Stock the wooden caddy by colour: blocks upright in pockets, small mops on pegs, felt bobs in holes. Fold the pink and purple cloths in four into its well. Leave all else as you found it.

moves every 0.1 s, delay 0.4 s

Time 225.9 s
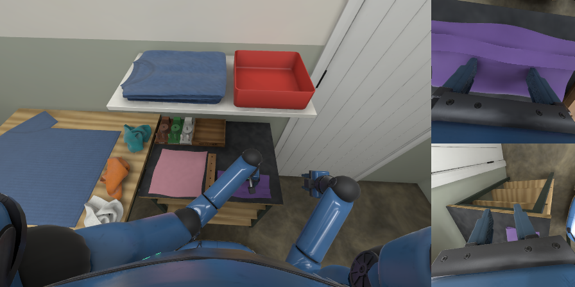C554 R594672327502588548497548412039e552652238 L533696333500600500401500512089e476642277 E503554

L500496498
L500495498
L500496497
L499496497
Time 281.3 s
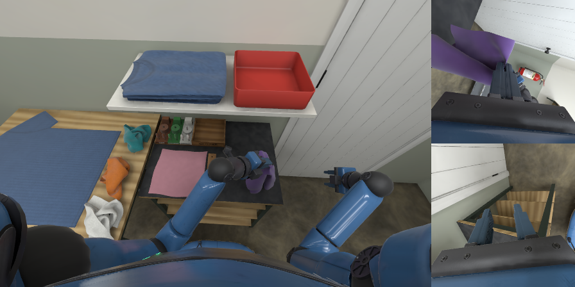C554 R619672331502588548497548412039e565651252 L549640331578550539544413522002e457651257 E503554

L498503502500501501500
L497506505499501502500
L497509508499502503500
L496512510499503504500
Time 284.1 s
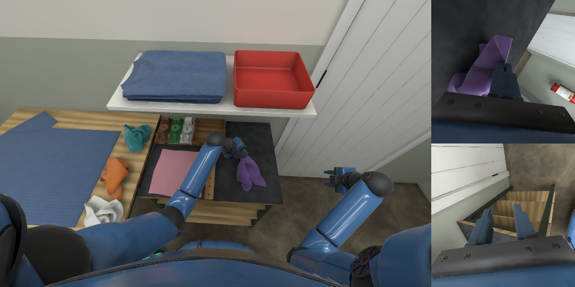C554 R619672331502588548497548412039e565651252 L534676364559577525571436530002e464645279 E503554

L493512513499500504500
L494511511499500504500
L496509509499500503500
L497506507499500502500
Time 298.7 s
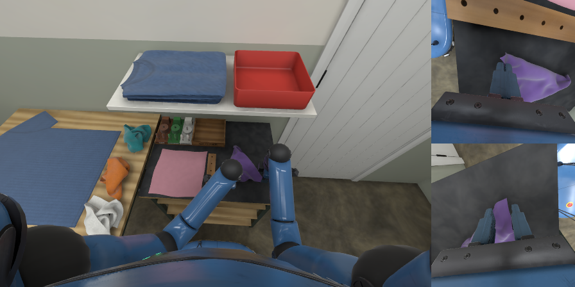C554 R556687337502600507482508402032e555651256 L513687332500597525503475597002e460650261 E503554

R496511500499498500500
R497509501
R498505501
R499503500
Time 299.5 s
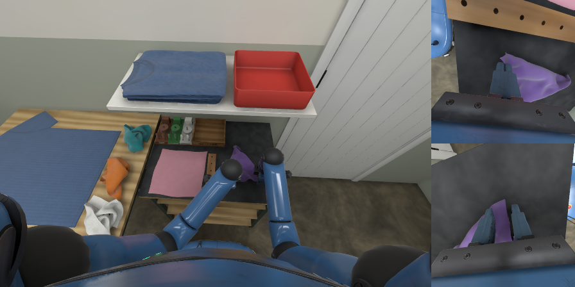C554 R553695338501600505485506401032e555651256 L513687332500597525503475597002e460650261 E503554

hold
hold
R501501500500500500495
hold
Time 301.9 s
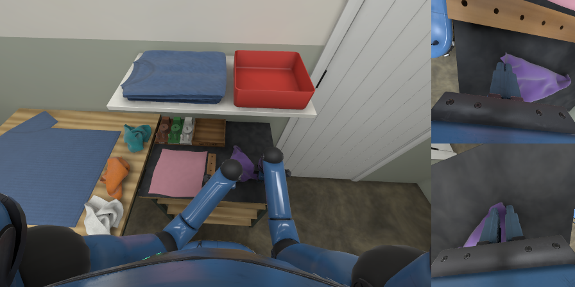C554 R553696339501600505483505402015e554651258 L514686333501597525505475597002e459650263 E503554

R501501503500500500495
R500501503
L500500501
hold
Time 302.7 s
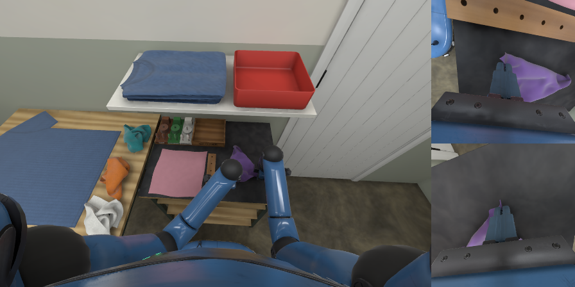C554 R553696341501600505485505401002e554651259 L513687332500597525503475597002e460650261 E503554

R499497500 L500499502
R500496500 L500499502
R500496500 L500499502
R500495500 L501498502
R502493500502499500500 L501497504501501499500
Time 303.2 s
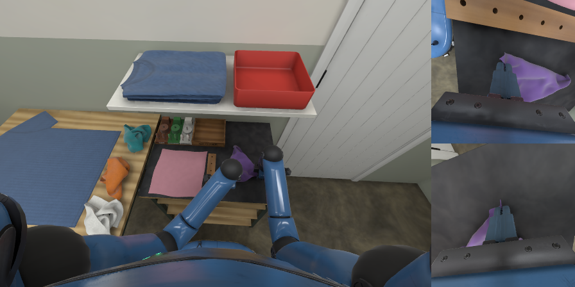C554 R553696341501600505485505401002e554651259 L513687333500597525504475597002e460650262 E503554

R504491501505499499500 L500496507502501499500
R505487501507498499500 L500493511503500500500
R507483501509498499500 L501489514504500500500
R508480502511498498500 L502486516505500500500
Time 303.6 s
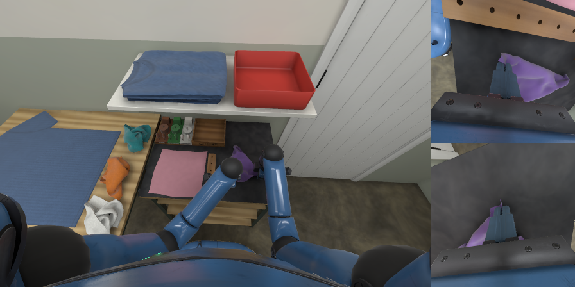C554 R553694341501600505485505401002e555651259 L514686334501597525504475597002e461650262 E503554

R508478503512498498500 L503483516506500500500
R508476504511497499500 L502481514507500500500
R507476506511497499500 L501480512508500500500
R506476507510497499500 L501479511509500500500
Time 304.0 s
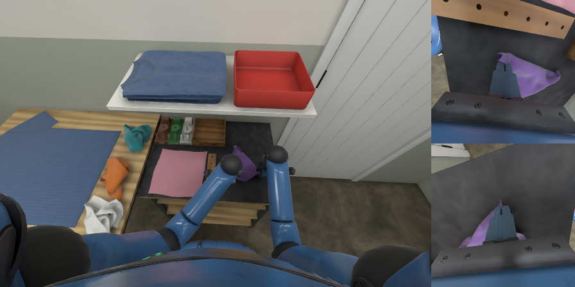C554 R556688342502598518488518402002e555652253 L514682339501596530504470595002e463649265 E503554

R506476506510497499500 L502477509509500499500
R505476505510497499500 L501477508508500499500
R504475505510498499500 L501477506507500500500
R504474505509499499500 L501477505507500500500
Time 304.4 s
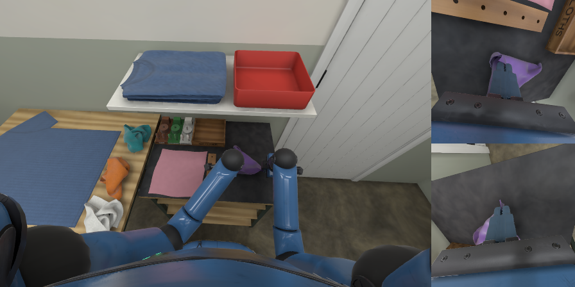C554 R559678343503595532492533406002e555652250 L514675345501592538504462592002e464649266 E503554

R503475504508499500500 L500477503507500500500
R502475503508499500500 L500476502507500500500
R502475502508500499500 L500476502508500500500
R502474502508501499500 L500477501507500499500
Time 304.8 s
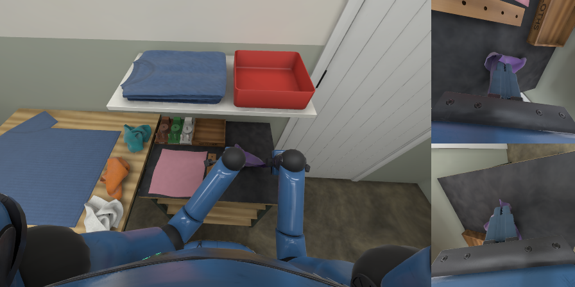C554 R561668346502589546496546412002e555652248 L515665348502587549504451587002e465648266 E503554

R501474501507500500500 L500477500506500499500
R501475500506500500500 L500476500505500500500
R501475500504500500500 L500477500504500500500
R500475499503500500500 L500477499503499500500
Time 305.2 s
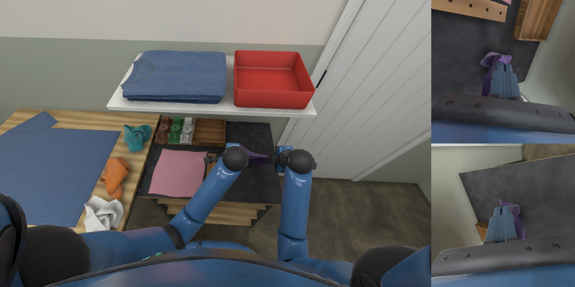C554 R562657347502582557497557418002e555652247 L515655349502581558504442581002e466648266 E503554

R500476498503500500500 L500477499503499500500
R500478498503500500500 L499479498503500500500
R500480499502500500500 L500481498
R500484499502500500500 L500486499502500500500
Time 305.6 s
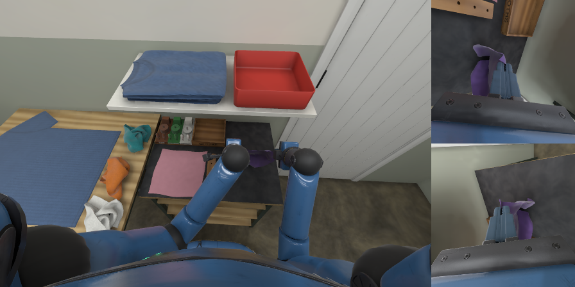C554 R563644348502577564497564424002e556652251 L515643349503576565503435576002e469647268 E503554

R500489499 L500490500
R500494499 L500494500
hold
hold
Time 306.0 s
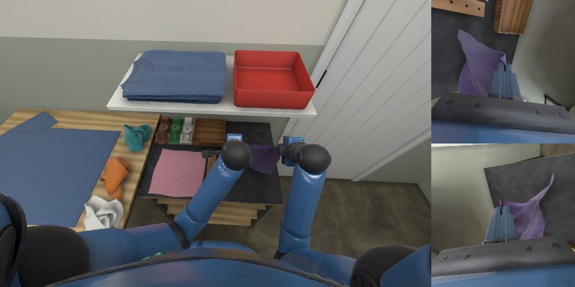C554 R562636347502574567497567426002e556651254 L515635349503574567503433574002e471646269 E503554

hold
hold
hold
hold
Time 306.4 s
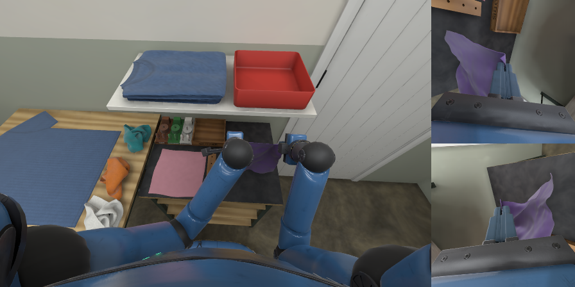C554 R563632347502574568497568427002e556651256 L515632349503573568503432573002e472646270 E503554

hold
hold
hold
hold
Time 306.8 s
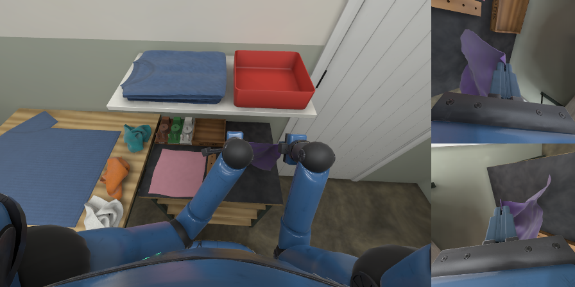C554 R563632347502574568497568427002e556651256 L515632349503573568503432573002e472646270 E503554

hold
hold
hold
hold
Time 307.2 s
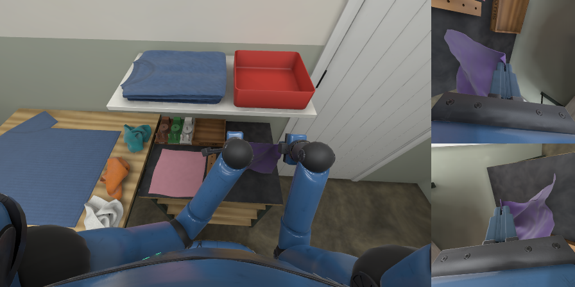C554 R563633347502574568497568427002e556651256 L515632349503573568503432573002e472646270 E503554

hold
hold
hold
hold
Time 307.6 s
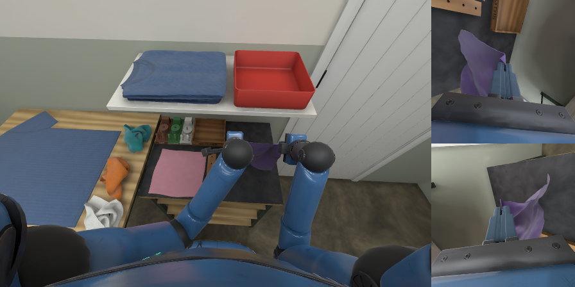C554 R563633347502574568497568427002e556651256 L515632349503573568503432573002e472646270 E503554

hold
hold
hold
hold
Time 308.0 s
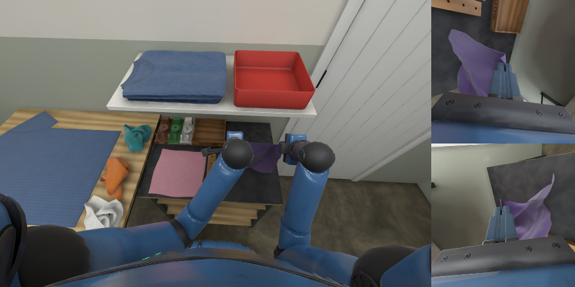C554 R563633347502574568497568427002e556651256 L515632349503573568503432573002e472646270 E503554

hold
hold
hold
hold
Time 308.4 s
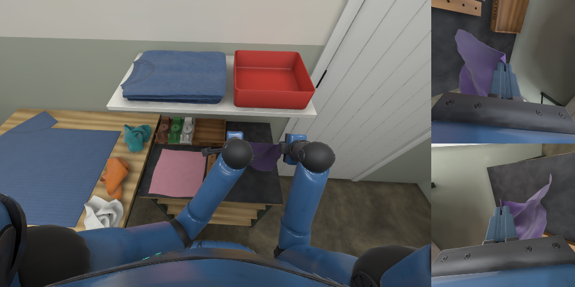C554 R563633347502574568497568427002e556651256 L515632349503573568503432573002e472646270 E503554

hold
hold
hold
hold
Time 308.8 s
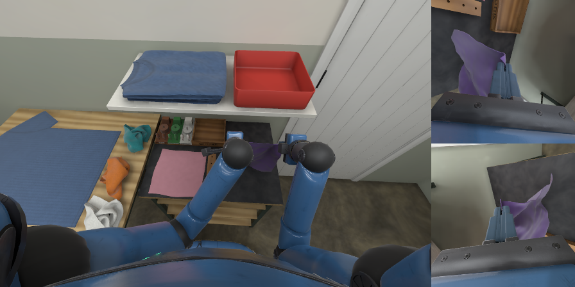C554 R563633347502574568497568427002e556651256 L515632349503573568503432573002e472646270 E503554

hold
hold
hold
hold
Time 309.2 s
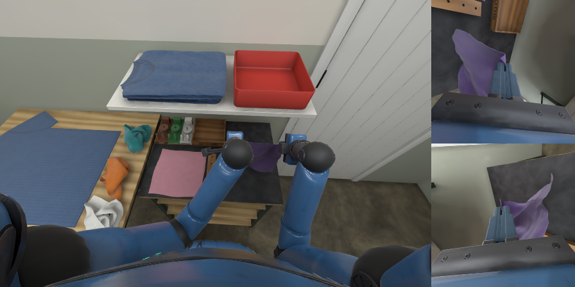C554 R563633347502574568497568427002e556651256 L515632349503573568503432573002e472646270 E503554

hold
hold
hold
hold
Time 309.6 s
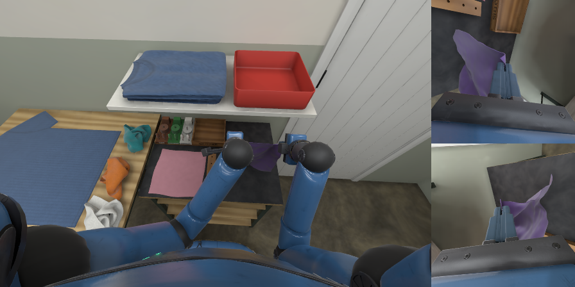C554 R563633347502574568497568427002e556651256 L515632349503573568503432573002e472646270 E503554

hold
hold
hold
hold
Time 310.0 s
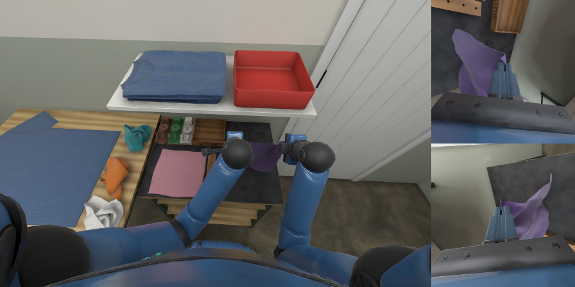C554 R563633347502574568497568427002e556651256 L515632349503573568503432573002e472646270 E503554

hold
hold
hold
R500500503502500499500 L500500503502500500500
R500500507505500499500 L500500507504500500500
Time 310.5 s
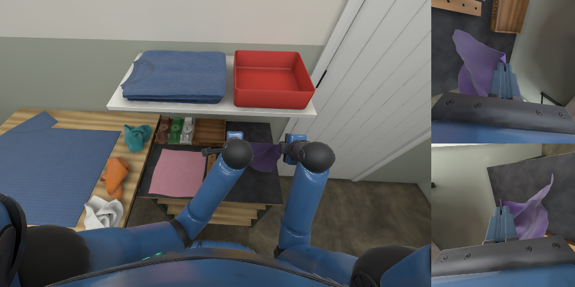C554 R563633347502574568497568427002e556651256 L515632349503573568503432573002e472646270 E503554

R500500511507500500500 L500500510506500500500
R501500513508500500500 L500500513508500500500
R501499516509500499500 L501500516510500499500
R501499517510500499500 L501500517511500499500
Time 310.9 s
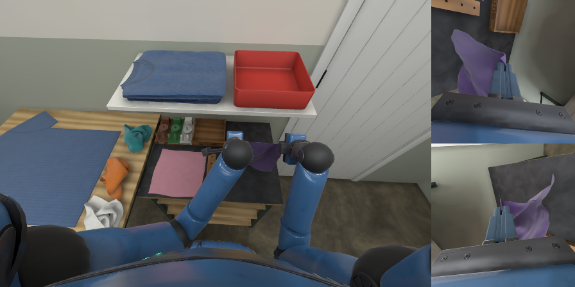C554 R563633348503572569498569428002e556651256 L515632350503572569503431572002e472646270 E503554

R501500517510500500500 L501500517510500500500
R501501517510500500500 L501500517509500500500
R501501518509500500500 L501501518508500499500
R501501517507500500500 L500501517507500499500
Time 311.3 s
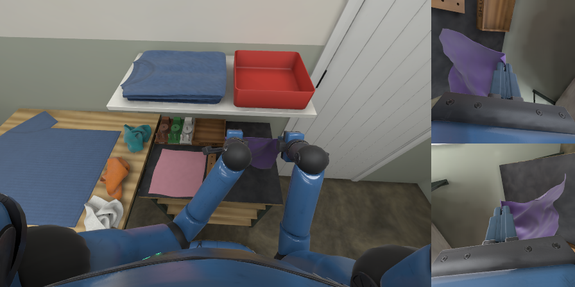C554 R563632354503563578498578437002e556652252 L515633356503563578502422563002e469647268 E503554

R501501515506500499500 L500501515506500500500
R500501513505500499500 L500501513506500500500
R500501510504500500500 L500501511
R500500507 L500501507503500500500
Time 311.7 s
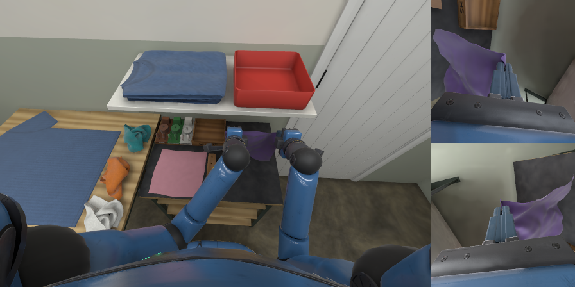C554 R563633363503551586498586449002e555652249 L516633365503551586502414551002e467648267 E503554

R501502502 L501502502501500500500
R500504498499500500500 L500504498
R500506495498500500500 L500506495498500500500
R499508494497500500500 L500508493496500500500
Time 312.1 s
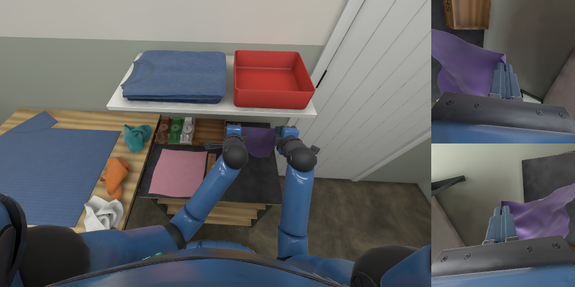C554 R563634368503546589498589454002e556652250 L516634369503546589502411546002e467648268 E503554

R499509491495500500500 L499509491495500500500
R500509489494500500500 L499509489494500500500
R500508488494500500500 L499508488494500500500
R499507487494500501500 L499507487494500501500
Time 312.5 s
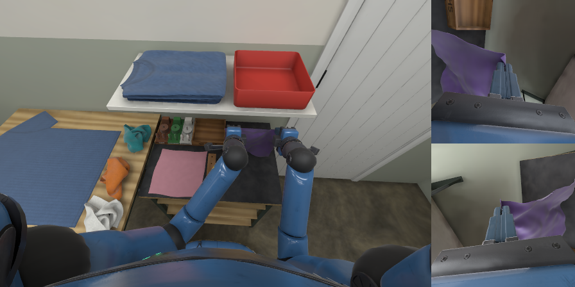C554 R563636366503548588498588452002e555652249 L516636368503548588502412548002e466648267 E503554

R499507487494500501500 L499507487494500501500
R500507487493500500500 L500507487493500500500
R500506487493500500500 L500506487493500500500
R499506487494500500500 L499506487494500500500
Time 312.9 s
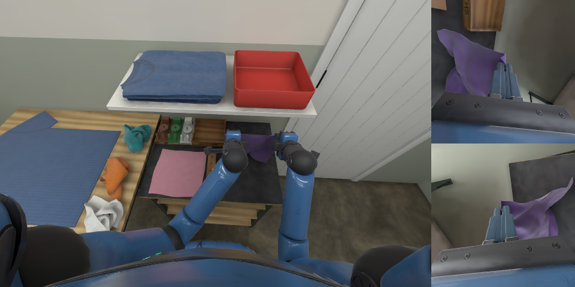C554 R563640362503555583498583445002e555652247 L515640363503555583502417555002e465648266 E503554

R499507487494500500500 L499506487494500501500
R499506487494500500500 L499506487493500501500
R499505486494501501500 L499505487493500500500
R499506486493500501500 L500506487494500500500
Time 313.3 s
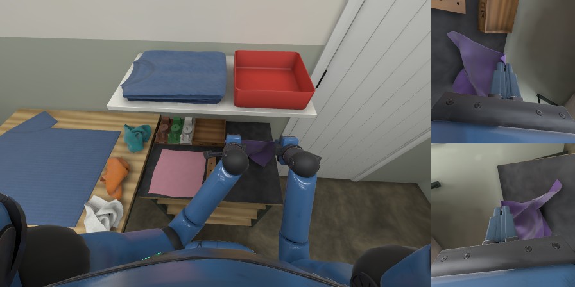C554 R563643356503563578498578437002e555652246 L515643358503563578502422563002e465649265 E503554

R499506487493500500500 L500507486494500500500
R500506487494500500500 L499506486494500500500
R499507487494500500500 L499506487494500501500
R499508488494500500500 L499508488494500501500
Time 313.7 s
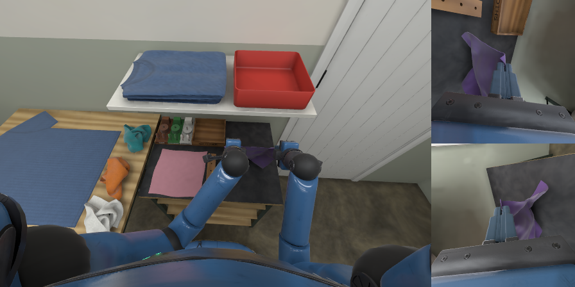C554 R563645350503570572497572430002e555652244 L515645352503570571503429570002e465649264 E503554

R499509489494500501500 L499510489494500500500
R500510489494500501500 L499510489494500500500
R500510489495500500500 L499510489494500500500
R499510490495500500500 L500510490494500500500
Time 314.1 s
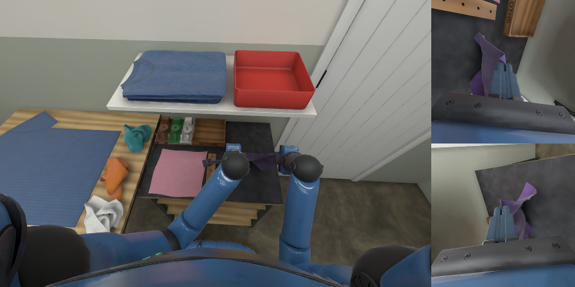C554 R562648344503576565497565424002e555652243 L515648346502576565503435576002e465649263 E503554

R499510490494500500500 L500510490494500501500
R500511490494500500500 L499510490495500501500
R500511491494500500500 L499511491495500500500
R500511491495500500500 L500512492494500500500
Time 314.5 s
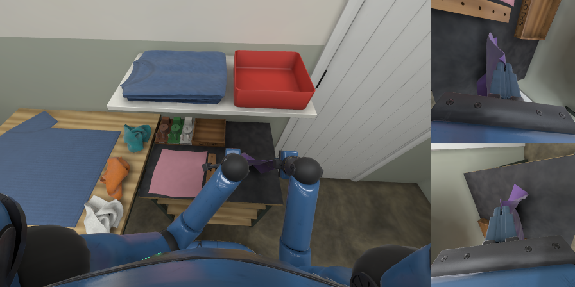C554 R562653339502581558497558419002e555652241 L515653341503581558503442581002e464649262 E503554

R499512492495500501500 L500512492494500500500
R499513493494500501500 L499512493494500500500
R500511494494500500500 L499512493494500500500
R500510495495500500500 L500510494495500500500
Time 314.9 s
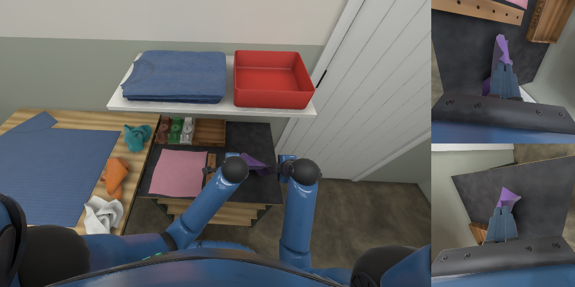C554 R562658335502586551497551414002e555652240 L515658337502586551503449586002e463650262 E503554

R500508496496500500500 L500508496496500501500
R500505497497500500500 L500505497
R500502498 L500502498499500500500
L500501499
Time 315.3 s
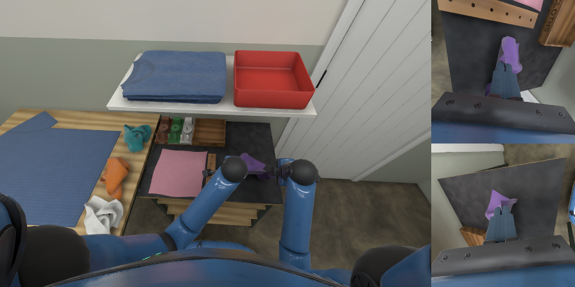C554 R562663332502590544497544410002e555652239 L514663334502590544503456590002e462650261 E503554

hold
R500500500
hold
hold
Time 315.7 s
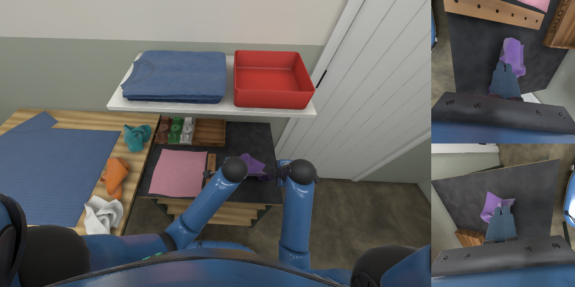C554 R562665331502591541497541409002e555652239 L514665333502591541504459591002e462650261 E503554

R500501498 L500501498
R499503495501500500500 L499503495
R499505492 L499505492
R499506489 L499505490501500500500
R500507487501500500500 L500507488
R500508487 L500508486501500500500
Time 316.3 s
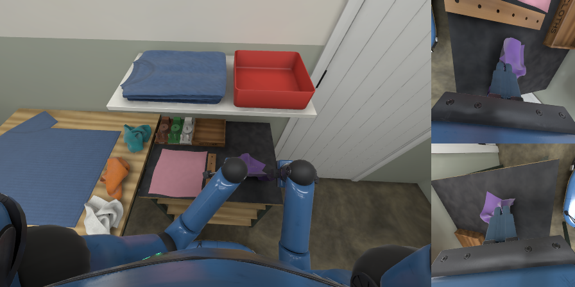C554 R562666330502591541497541409002e554652237 L514666332502591541504459591002e461650260 E503554

R499508487501500500500 L499508486
R499509486501500500500 L499509486501500500500
R499510487502500500500 L499510487
R499510488 L499510488501500500500
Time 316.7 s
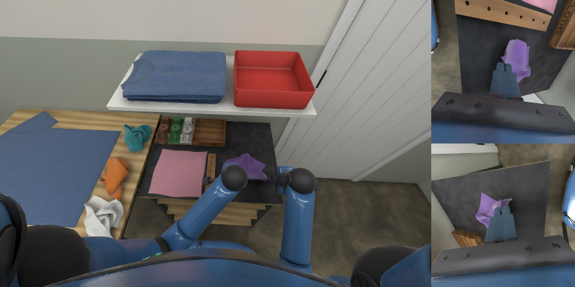C554 R562669326502591542497542409002e554651231 L514668328502591542504458591002e459651258 E503554

R499510488502500500500 L499510488502500500500
R500510488 L500511488
R500511488501500500500 L500511489501500499500
R499512489502500500500 L499511490502500499500
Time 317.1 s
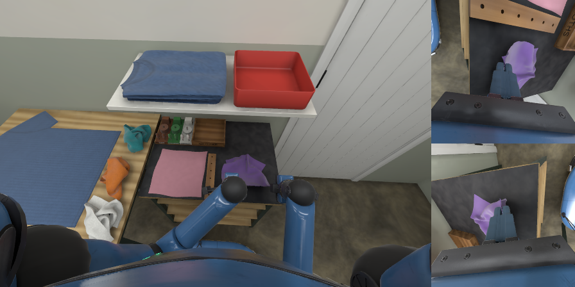C554 R562673320502590544497544410002e553650222 L514673322501590543504457590002e455652253 E503554

R499512490 L499512489
R500512490502500500500 L499512489501500500500
R500512490 L499513490502500500500
R499513491502500499500 L500513491502500500500
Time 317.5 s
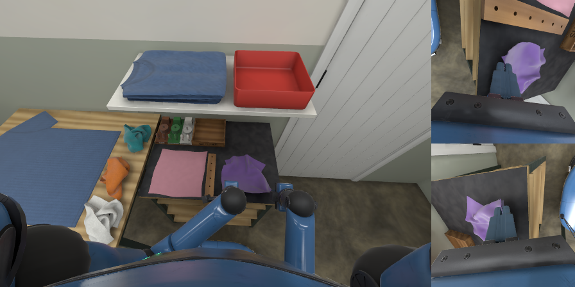C554 R561678315502589546497546411002e551647213 L514677317502589546503454589002e450652249 E503554

R499514492502500499500 L500514492502500500500
R500514492502500500500 L500514493502500500500
R500512493502500500500 L499513494502501500500
R500511494502500500500 L499511494
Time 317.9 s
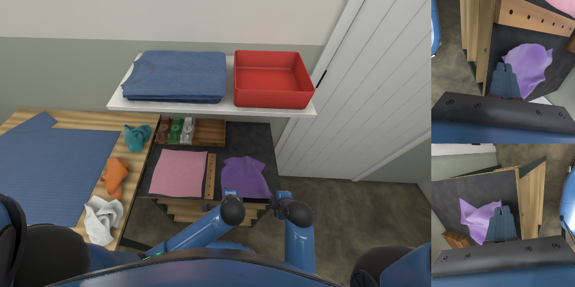C554 R561683311502587548497548413002e550644205 L514683312502587549503451587002e446652246 E503554

R500509496502500500500 L500507496501500499500
R500506497 L500503499
L500501500500500500500
R500501500
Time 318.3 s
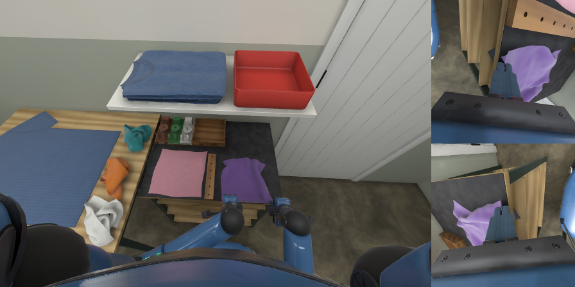C554 R561689308502586551497551414002e549641199 L513689309502586551504449586002e442652245 E503554

hold
hold
hold
R500499500500500500516 L500500499500500500516
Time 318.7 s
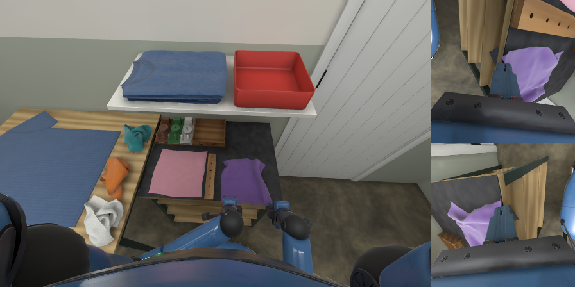C554 R561691307502585552497552415002e548639197 L513690309502586552503448586002e441652244 E503554

hold
R500500500 L500500500
hold
hold
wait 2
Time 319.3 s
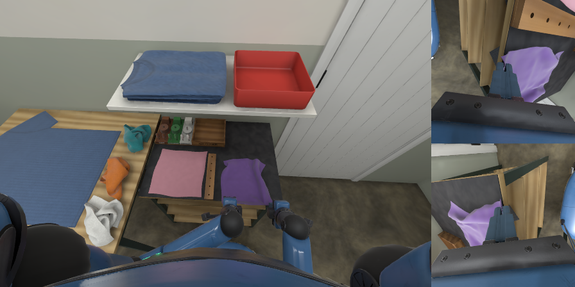C554 R561691307502585552497552415002e548639197 L513690309502586552503448586009e441652244 E503554

hold
hold
hold
hold
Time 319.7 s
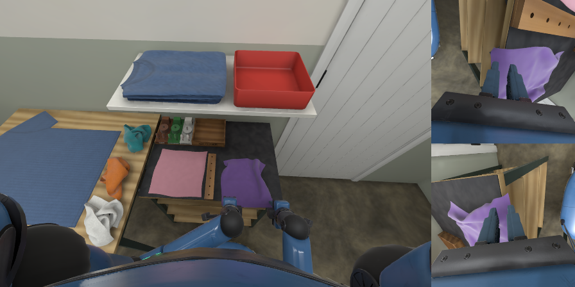C554 R561691307502585552497552415018e548639197 L513690309502586552503448586018e441652244 E503554

R500497499
R500496498 L500499500
R500497498
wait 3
R500496502 L500496502499500500500
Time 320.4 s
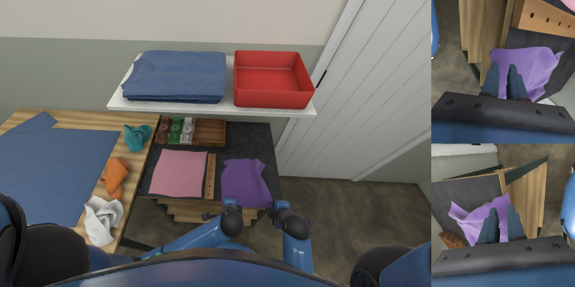C554 R561690306502585552497552415018e548639196 L513690309502586552503448586018e441652244 E503554

R500491503498500500503 L500491504498500500504
R500486506497500500500 L500486506497500500500
R500483508496500500506 L500483509495500501507
R500481510495500501500 L501482512494500501500
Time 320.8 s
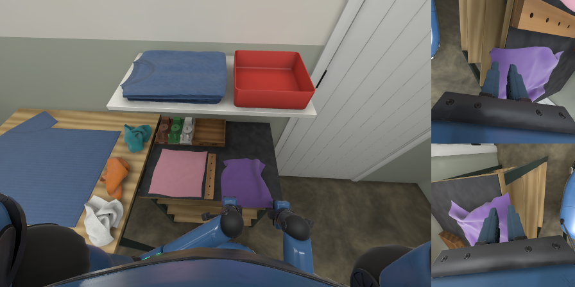C554 R561690306502585552497552415018e548639196 L513690309502586551503449586018e441652244 E503554

R500480513495500501508 L501482515493499501500
R501483517494502500500 L501484518493498500500
R501488520492503501500 L501488521493498500500
R500493523492504501500 L501494524492497500500
